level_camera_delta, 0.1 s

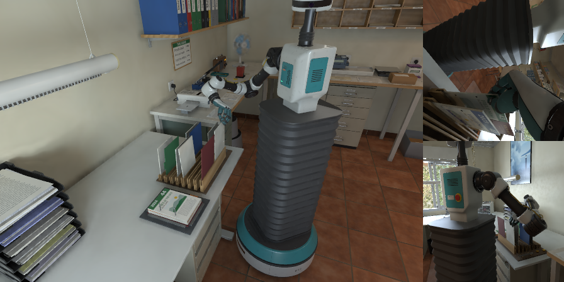R 48 604 1221, -12 82 -56, 96 -6 -29, 0, tips 15 40 123, 21 53 126, 3 53 125, -12 52 122, -28 49 109. Base. Camera 864, -2 51 86, 100 4 0

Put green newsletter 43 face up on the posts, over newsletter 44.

R500459500501497505500t505531483i498480491m501491496r501492497l500501500 B500500500
